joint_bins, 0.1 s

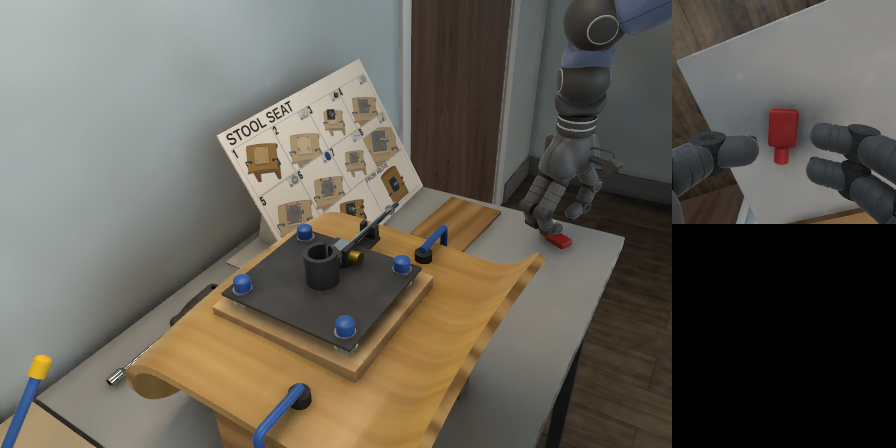R joints 65 142 -96 118 -63 7 51, 0 -832 43, -1 0 -100, 96 27 0, 38, tips 0 -31 159, 15 29 160, -15 29 160. Torso joints 599. Base. Camera 601 -107 625, -21 -81 -54, -95 29 -7

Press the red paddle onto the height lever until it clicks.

129 127 124 127 130 126 127 63 128 128 128 128 128 128 128 128 128 128 128 128 128
